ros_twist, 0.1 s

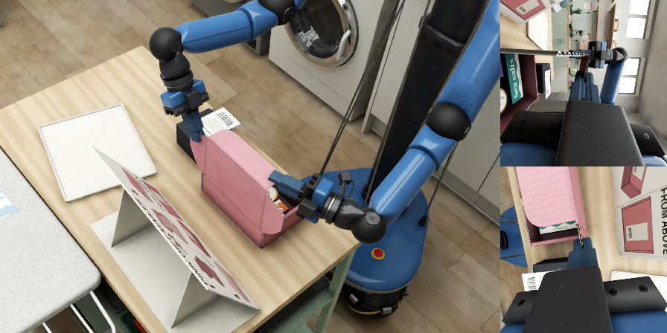R 685 -132 1048, 1 50 -87, 100 1 1, 2. L 644 88 1069, 35 -94 5, -14 0 99, 2. Base. Camera 1276 626 2072, -46 -45 -76, -75 66 7

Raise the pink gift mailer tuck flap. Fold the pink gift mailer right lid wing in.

right_twist: {linear: {x: 0.000, y: 0.000, z: 0.000}, angular: {x: 0.00, y: 0.00, z: 0.00}}
right_gripper: {position: 0.000}
left_twist: {linear: {x: 0.004, y: 0.001, z: -0.017}, angular: {x: 0.00, y: -0.49, z: 0.00}}
left_gripper: {position: 0.000}
cmd_vel: {linear: {x: 0.000, y: 0.000}, angular: {z: 0.00}}
